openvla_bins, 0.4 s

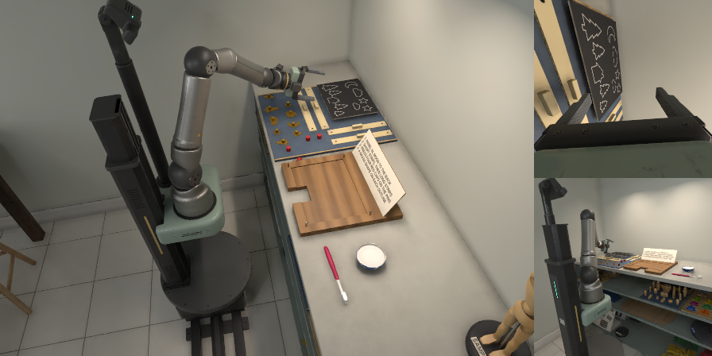R 198 -369 1600, 95 8 30, 26 -72 -64, 110. Base. Camera 1010, -8 -70 -71

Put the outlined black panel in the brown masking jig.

145 118 157 128 128 128 255 128 128 128
